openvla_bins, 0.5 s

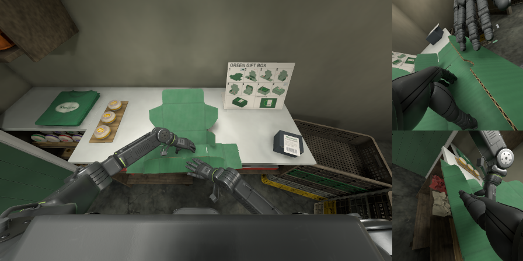R 21 224 644, -8 51 86, -79 -55 25, 25, tips 46 87 62, 23 121 81, 4 129 85, -27 117 85, -34 103 72. L -62 121 745, 2 56 82, -100 7 -3, 81, tips 15 7 103, 18 -89 104, 5 -90 105, -11 -90 102, -23 -88 85. Base. Head 0 55. Camera 1513, 0 -57 -82

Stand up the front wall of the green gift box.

128 165 116 141 115 137 78 128 128 128 128 128 128 128 128 129 134 131 127 128 128 128 128 128 128 128 128 128 255 128 128 128 128 128 128 128 128 128 128 128 128 128 128 128 128 128 128 128 128
